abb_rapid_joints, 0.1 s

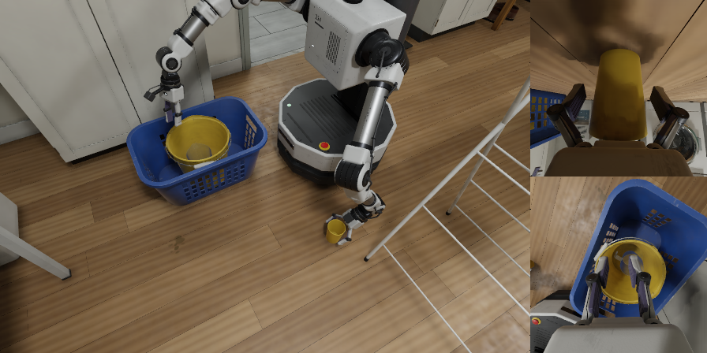R joints 116 -15 59 19 -43 152, 733 -66 473, 22 17 -96, 49 -87 -4, 31. L joints 51 31 87 -37 81 -3, 291 449 48, 70 -9 -71, 13 99 0, 96. Torso joints 185. Camera 825 841 1254, -28 -53 -80, -89 46 0
T_ROB_R: MoveAbsJ [116.3,-14.8,58.9,19.4,-43.0,152.2], vmax, fine, tool0;
T_ROB_R: g_MoveTo 31.5;
T_ROB_L: MoveAbsJ [51.0,31.2,86.8,-36.7,81.5,-2.8], vmax, fine, tool0;
T_ROB_L: g_MoveTo 96.0;
Set_torso [184.5];

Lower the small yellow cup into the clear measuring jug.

T_ROB_L: MoveAbsJ [51.1,31.3,86.9,-36.8,81.5,-2.8], vmax, fine, tool0;
T_ROB_L: g_MoveTo 56.0;
